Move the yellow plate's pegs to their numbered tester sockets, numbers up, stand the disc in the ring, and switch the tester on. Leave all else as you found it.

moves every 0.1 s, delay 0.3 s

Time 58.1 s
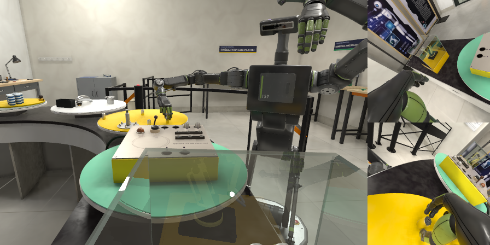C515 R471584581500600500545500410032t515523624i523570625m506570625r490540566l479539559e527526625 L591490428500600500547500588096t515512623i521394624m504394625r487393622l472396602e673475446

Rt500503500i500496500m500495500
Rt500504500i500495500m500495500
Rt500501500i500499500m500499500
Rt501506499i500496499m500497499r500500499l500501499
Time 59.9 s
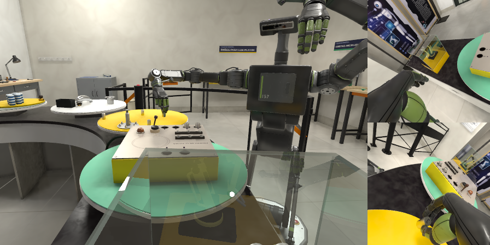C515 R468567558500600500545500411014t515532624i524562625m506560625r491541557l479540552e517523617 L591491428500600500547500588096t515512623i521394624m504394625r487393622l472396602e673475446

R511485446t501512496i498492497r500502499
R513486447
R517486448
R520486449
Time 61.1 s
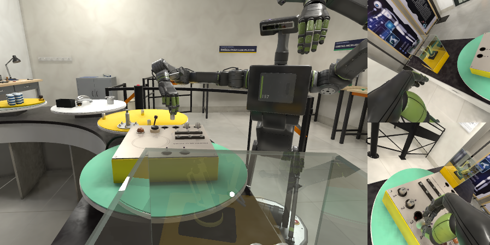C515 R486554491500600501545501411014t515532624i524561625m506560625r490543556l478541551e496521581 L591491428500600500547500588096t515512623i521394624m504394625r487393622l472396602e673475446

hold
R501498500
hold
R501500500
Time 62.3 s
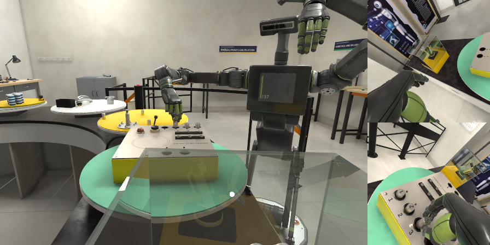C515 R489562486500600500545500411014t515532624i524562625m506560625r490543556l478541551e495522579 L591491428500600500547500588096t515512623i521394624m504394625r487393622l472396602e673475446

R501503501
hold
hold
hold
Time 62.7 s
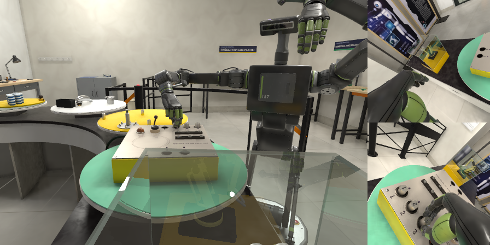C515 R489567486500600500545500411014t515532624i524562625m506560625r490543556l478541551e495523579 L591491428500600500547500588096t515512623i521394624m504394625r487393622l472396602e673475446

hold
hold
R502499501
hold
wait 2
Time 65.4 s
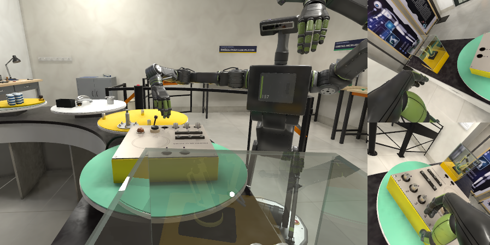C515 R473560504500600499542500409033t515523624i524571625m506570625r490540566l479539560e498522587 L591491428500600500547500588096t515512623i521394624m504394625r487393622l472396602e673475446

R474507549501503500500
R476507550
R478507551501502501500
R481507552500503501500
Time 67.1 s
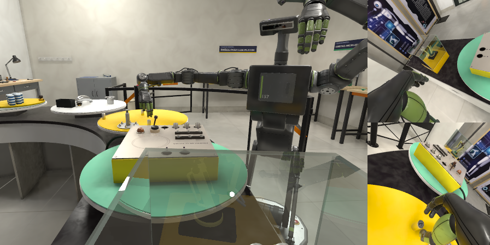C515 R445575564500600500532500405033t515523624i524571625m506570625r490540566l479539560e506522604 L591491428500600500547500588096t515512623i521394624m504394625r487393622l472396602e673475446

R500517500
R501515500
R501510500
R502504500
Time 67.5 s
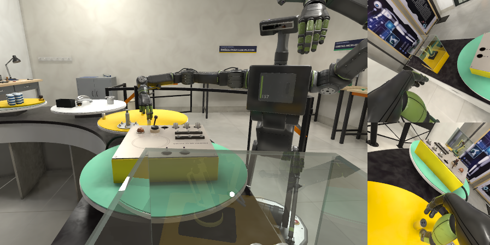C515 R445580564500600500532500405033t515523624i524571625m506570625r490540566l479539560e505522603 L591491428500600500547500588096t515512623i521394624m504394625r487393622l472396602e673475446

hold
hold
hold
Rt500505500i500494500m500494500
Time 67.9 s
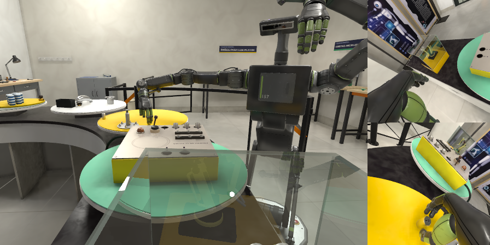C515 R445584564500600500532500405033t515523624i524571625m506570625r490540566l479539560e505523602 L591491428500600500547500588096t515512623i521394624m504394625r487393622l472396602e673475446

Rt500501500i500499500m500499500
Rt500506499i499497499m500497499r500500499l500500499
Rt500503500i500495500m500495500r499500500l501500500
Ri500496500m500496500
Rt500502501m500496501r500500501l500500501
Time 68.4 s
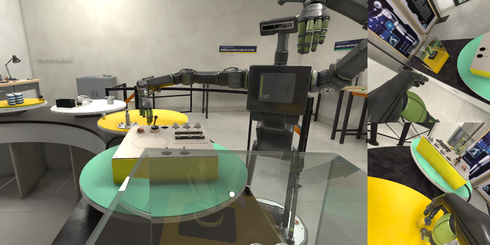C515 R445584564500600500532500405027t515525624i524568625m506568625r490540566l479539560e505523602 L591491428500600500547500588096t515512623i521394624m504394625r487393622l472396602e673475446

Rt500503500i500496500m500496500
Rt500504500m500497500
Rt500501500i500501500m500499500
Rt500506498i499499499m500498498r500500499l500500499
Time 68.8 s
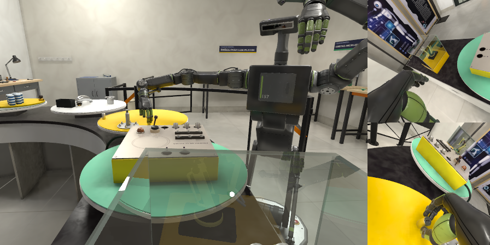C515 R445584564500600500532500405020t515529624i524564625m506563625r490540566l479539560e505523602 L591491428500600500547500588096t515512623i521394624m504394625r487393622l472396602e673475446

Rt501511497i499496499m500495498r500500497l501500497
Rt501511497i499495499
R501497500t500507498i500496499m500496499r500500497
R501490500t500508498i499496498m500495498r500500497l501500497
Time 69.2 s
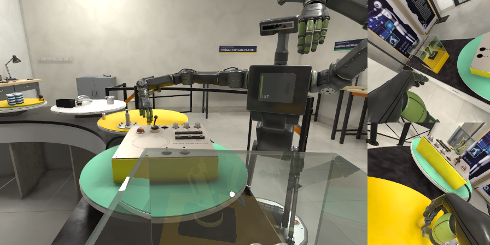C515 R445584564500600500532500405016t515531624i524563625m506561625r490540566l478539560e505523602 L591491428500600500547500588096t515512623i521394624m504394625r487393622l472396602e673475446

R501480499r500500497
R502468494i499496499r500500497
R503459486r500500497l500500498
R505462471500498500500t501511497i500495499l500500498
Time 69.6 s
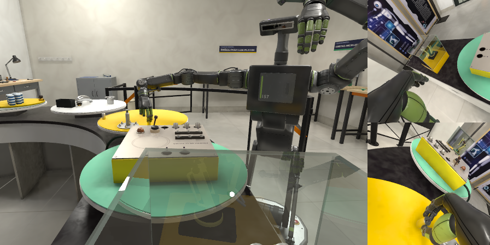C515 R445582564500600500532500405015t515531624i524563625m507561625r490540562l479539556e505523602 L591491428500600500547500588096t515512623i521394624m504394625r487393622l472396602e673475446

R508469456500497500500t501512497i499494499m499494498r500501497l500500498
R510475449500496500500t501513496i499494498l500501498
R511476449500496500500i499493498m499493497
R513476449500495500500r499501499
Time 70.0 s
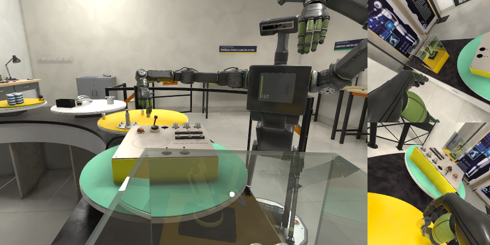C515 R446567555500600500534500406015t515532624i524562625m507561625r491540559l479539553e505522602 L591490428500600500547500588096t515512623i521394624m504394625r487393622l472396602e673475446

R516476450500495500500l500501499
R518476451499495500500
R520476452499495501500m500494498r500502499l500501499
R523476453500495501500
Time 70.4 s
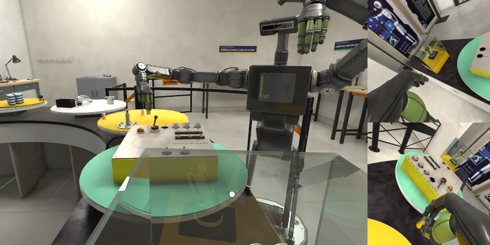C515 R451557533500600500540500408014t516532624i524562625m506560625r490541557l479540552e500521593 L591491428500600500547500588096t515512623i521394624m504394625r487393622l472396602e673475446

R525476454500495500500e494493474
R526477455499495500500e494492474
R528481455499495500500e495492473
R530495457500495500500
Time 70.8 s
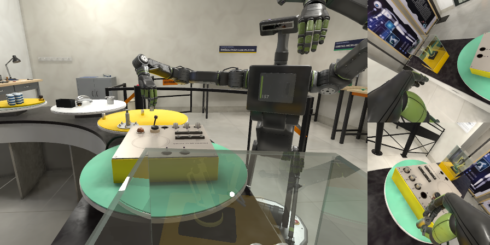C515 R459547512500600500547500412014t516532624i524562625m506560625r490543556l478542551e497520583 L591491428500600500547500588096t515512623i521394624m504394625r487393622l472396602e673475446

R530509461500496500500
R524524472500497500500
R516533482499498500500
R509529492
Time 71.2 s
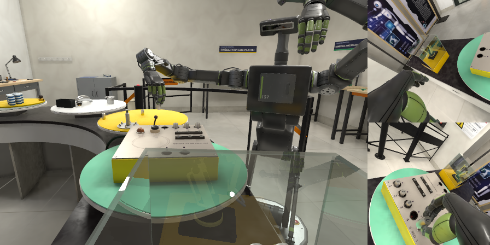C515 R471543493500600500553500415014t516532624i524562625m506560625r490543556l478542551e494517572 L591491428500600500547500588096t515512623i521394624m504394625r487393622l472396602e673475446

R504519498
R502508500
hold
hold
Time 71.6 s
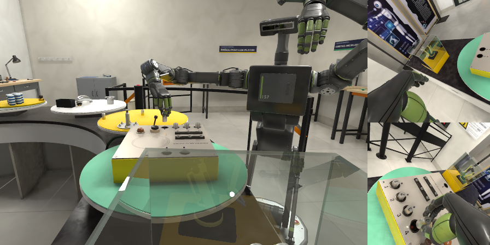C515 R477555485500600500555500417014t516532624i524562625m506560625r490543556l478542551e494521569 L591491428500600500547500588096t515512623i521394624m504394625r487393622l472396602e673475446

hold
R501498501t500512496i498492497m500495498
hold
hold
R501498501
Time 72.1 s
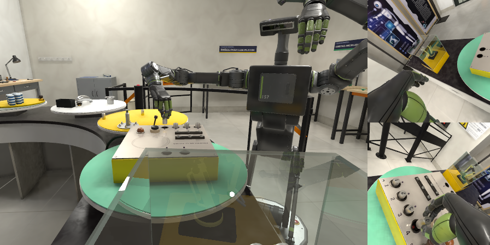C515 R477557485500600500555500417014t516532624i524562625m506560625r490543556l478542551e494521570 L591491428500600500547500588096t515512623i521394624m504394625r487393622l472396602e673475446

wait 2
R502498501
hold
R502500501
R502503500
R501506500
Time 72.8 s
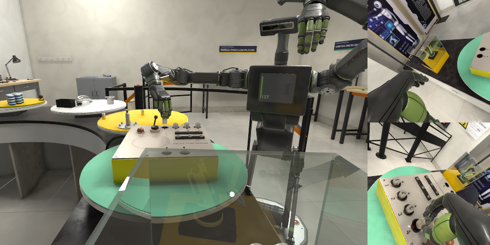C515 R477557486500600499555500417014t515532624i523562625m506560625r490543556l478542551e494521570 L591491428500600500547500588096t515512623i521394624m504394625r487393622l472396602e673475446

R501509501
R502511501
R502512501
R501512500
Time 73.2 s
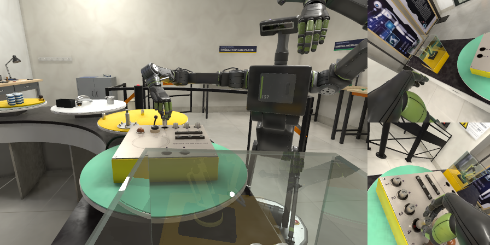C515 R477559486500600499555500417014t515532624i523562625m506560625r490543556l478542551e494522570 L591491428500600500547500588096t515512623i521394624m504394625r487393622l472396602e673475446

R502511501
R502507500
R502503501
hold
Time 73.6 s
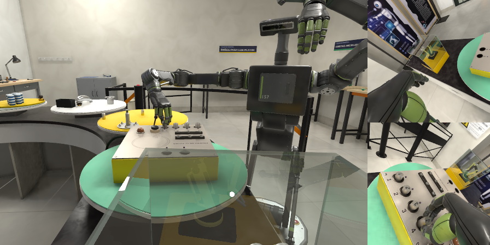C515 R477565486500600499555500417014t515532624i523562625m506560625r490543556l478542551e494523571 L591491428500600500547500588096t515512623i521394624m504394625r487393622l472396602e673475446

hold
R501498500
Rt500506498i499496499m500498499
Rt501500500i500499500m500499500
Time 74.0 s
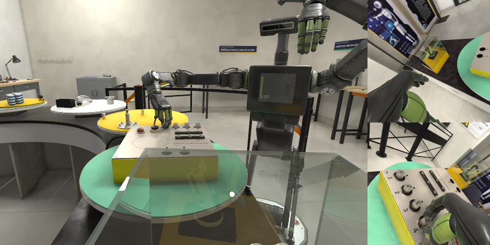C515 R477567486500600499555500417014t515532624i523562625m506560625r490543556l478542551e494524571 L591491428500600500547500588096t515512623i521394624m504394625r487393622l472396602e673475446

Rt500498500i500502500m500502500
Rt500496500i500504500m500504500
Rt500493500i500508500m500510500r500499502l500499501
Rt500493500m500509500r500497503l501498505
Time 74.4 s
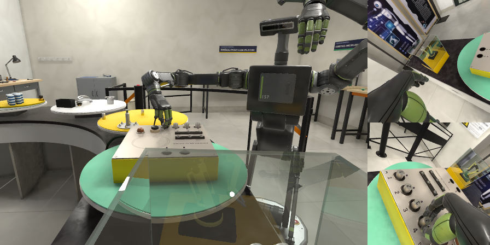C515 R477567486500600499555500417016t515530624i524563625m506560625r490543556l478542551e494524571 L591491428500600500547500588096t515512623i521394624m504394625r487393622l472396602e673475446

Rt500496500i500504500r500498506l500499504
Rm501502500r500499504l501498504
Rl500499504
Rr500500502l501499504
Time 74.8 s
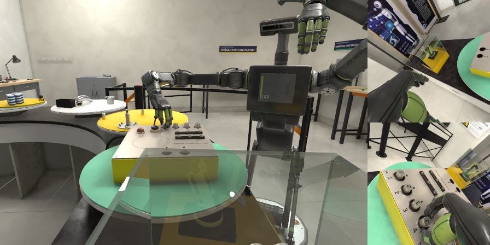C515 R477567486500600499555500417031t515524624i524570625m506569625r490541558l478540553e494524571 L591491428500600500547500588096t515512623i521394624m504394625r487393622l472396602e673475446

R501494501r500500502
R501486501r500500502
R499475503500501500500r500500502l500500501
R496464508500504500500r500500502
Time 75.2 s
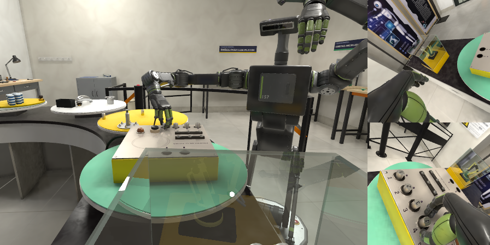C515 R477567486500600500555500417032t515523624i524570625m506570625r490540562l479539558e494524571 L591491428500600500547500588096t515512623i521394624m504394625r487393622l472396602e673475446

R490462518500509500500r500500502e502489511
R483468531501514500500e504491522
R477481541501516500500e507496530
R474494546500517500500
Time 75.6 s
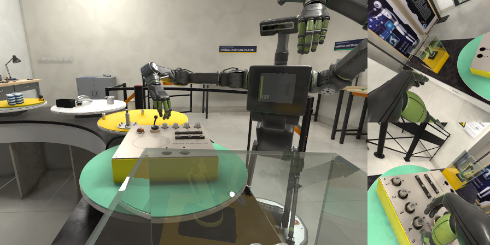C515 R475555488500600499552499415032t515523624i524570625m507570625r490540565l479539559e494522572 L591491428500600500547500588096t515512623i521394624m504394625r487393622l472396602e673475446

R474503547500518500500
R476506546500519501500
R478506545500519501500
R480505544500519500500
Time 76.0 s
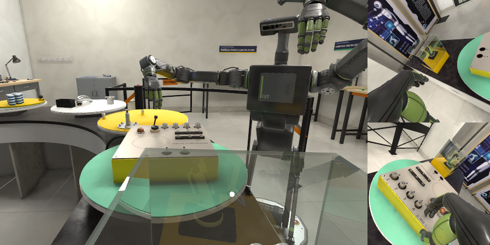C515 R465549506500600500530500404032t515523624i524570625m507570625r490540566l479539560e497520584 L591491428500600500547500588096t515512623i521394624m504394625r487393622l472396602e673475446

R481505543500519500500
R481506542500519500500
R482506542501519501500
R483505541501519501500
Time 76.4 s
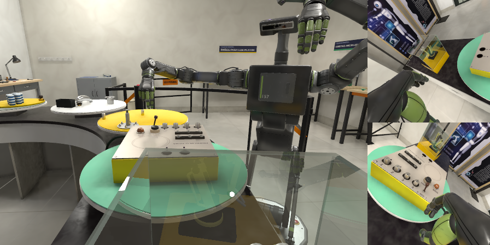C515 R455553525500600499501499400032t515523624i524570625m507570625r490540566l479539560e503521598 L591491428500600500547500588096t515512623i521394624m504394625r487393622l472396602e673475446

R484504541500519500500e514503520
R485505541500519500500e514504518
R485505541500519501500e513502517
R486505541500519501500e513500515
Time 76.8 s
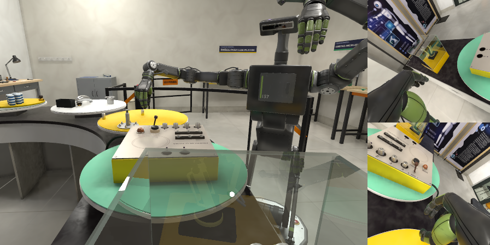C515 R446556543500600500473500404032t515523624i524570625m507570625r490540566l479539560e509522609 L591491428500600500547500588096t515512623i521394624m504394625r487393622l472396602e673475446

R487505541501519500500e512500514
R487505542501519500500e511500512
R487505542500519500500e511500511
R488506543500519501500e510499510
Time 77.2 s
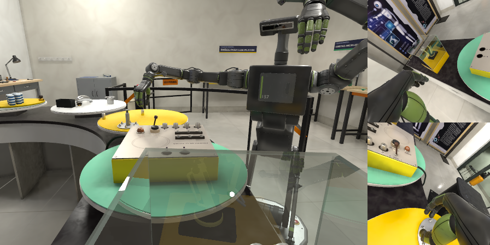C515 R439559561500600499447499415032t515523624i524570625m507570625r490540566l479539560e515523616 L591490428500600500547500588096t515512623i521394624m504394625r487393622l472396602e673475446

R488506543500518501500e509499509
R488505545501518500500e507500506
R489505546501519500500
R490506548500519500500
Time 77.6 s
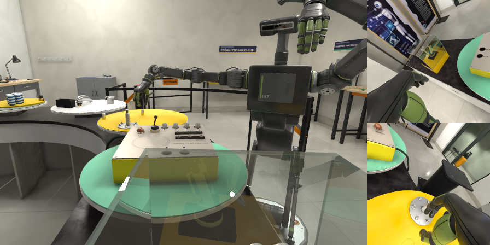C515 R433562579500600500425500434032t515523624i524570625m507570625r490540566l479539560e520522621 L591490428500600500547500588096t515512623i521394624m504394625r487393622l472396602e673475446

R490506549500519501500
R490506551501519501500
R490506553501518500500
R491507554500517500500
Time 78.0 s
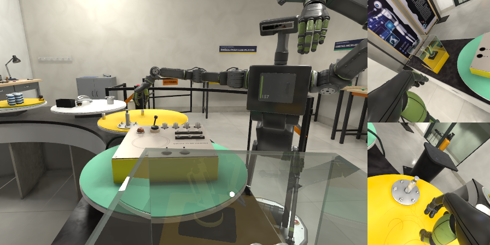C515 R428565600500600499410500457032t515523624i524570625m507570625r490540566l479539560e523522623 L591491428500600500547500588096t515512623i521394624m504394625r487393622l472396602e673475446

R492507550500515501500
R493507545501513501500
R495509533501509500500
R497511517501504500500
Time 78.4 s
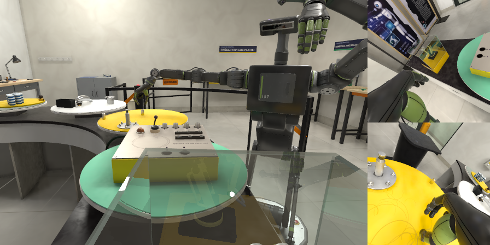C515 R424569623500600499402500482032t515523624i524570625m507570625r490540566l479539560e523522622 L591490428500600500547500588096t515512623i521394624m504394625r487393622l472396602e673475446

R499510506
hold
hold
hold
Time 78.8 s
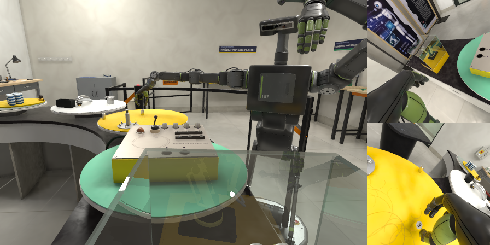C515 R422573635500600500400500493032t515523624i524570625m507570625r490540566l479539560e518524619 L591490428500600500547500588096t515512623i521394624m504394625r487393622l472396602e673475446

hold
hold
hold
R501499497
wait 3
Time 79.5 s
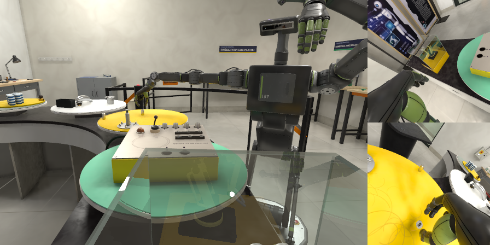C515 R421574635500600500400500493032t515523624i524570625m507570625r490540566l479539560e518525618 L591490428500600500547500588096t515512623i521394624m504394625r487393622l472396602e673475446

R502504499
R503510499
R503516500
R502518500
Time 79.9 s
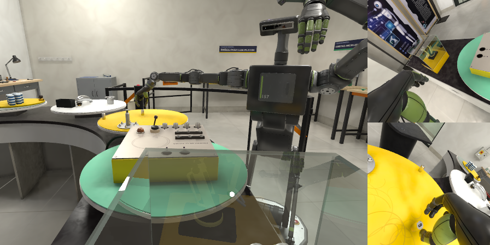C515 R421574635500600500400500493032t515523624i524570625m507570625r490540566l479539560e518525618 L591490428500600500547500588096t515512623i521394624m504394625r487393622l472396602e673475446

R502516499
R502511499
hold
R501500499
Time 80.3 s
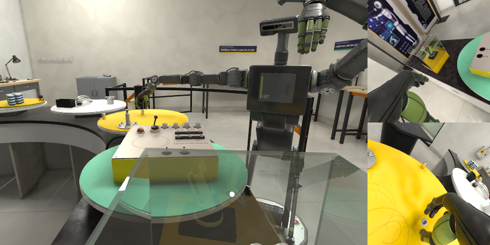C515 R422581635500600500400500493032t515523624i524570625m507570625r490540566l479539560e519528619 L591490428500600500547500588096t515512623i521394624m504394625r487393622l472396602e673475446

hold
hold
Rt500505500i500495500m500495500
Rt500501500i500499500m500499500
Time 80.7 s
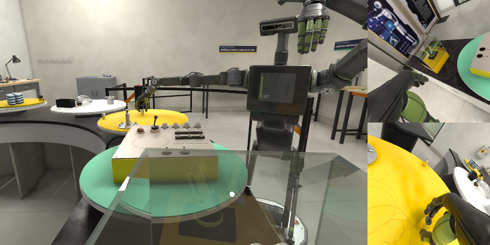C515 R422584635500600500400500493032t515523624i524570625m507570625r490540566l479539560e519529619 L591490428500600500547500588096t515512623i521394624m504394625r487393622l472396602e673475446

Rt500505500i500498500m500498500r500500499l500501499
Ri500496500m500495500r500500501l500501500
Ri500496500m500495500
Rt500503500i500496500m500495500r500500501
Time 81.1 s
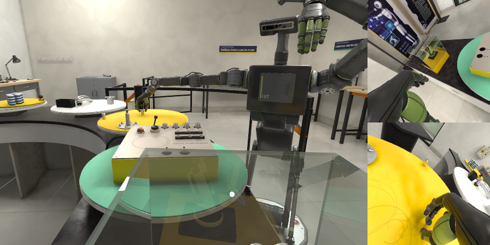C515 R422584635500600500400500493027t515526624i524568625m507568625r490540566l479539560e518529618 L591490428500600500547500588096t515512623i521394624m504394625r487393622l472396602e673475446

Rt500503500i500496500m500496500l501499500
Ri500496500m499500500
Rt500499500i500499500m500499500
Rt500504499i500499500m500497499r500500499
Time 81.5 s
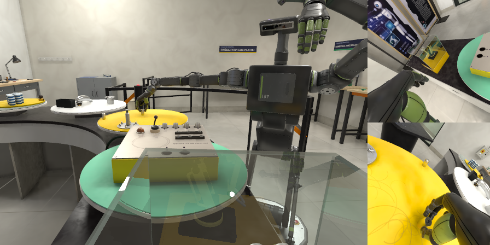C515 R422584635500600500400500493019t515529624i524564625m507563625r490540566l478540559e518529618 L591490428500600500547500588096t515512623i521394624m504394625r487393622l472396602e673475446

Rt501509498i499497499m500494498r500500497l500500498
Rl501500497
R502497499t500509498i499495499m500494498r500500497
R502489499r500500497l501500497
